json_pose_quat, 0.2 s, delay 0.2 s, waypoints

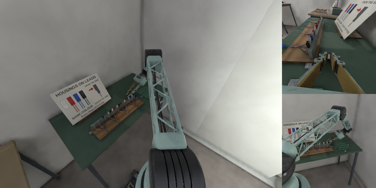R 734 -486 27, 8 81 -57, 99 -10 0, 19. Camera 35 145 820, 49 -58 -65, -76 -64 0
{"arm": {"position": [0.734, -0.486, 0.027], "rotation": [0.309, -0.659, -0.594, -0.342], "gripper": 0.019}}

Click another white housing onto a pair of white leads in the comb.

{"arm": {"rotation": [0.309, -0.660, -0.593, -0.342], "gripper": 0.000}}
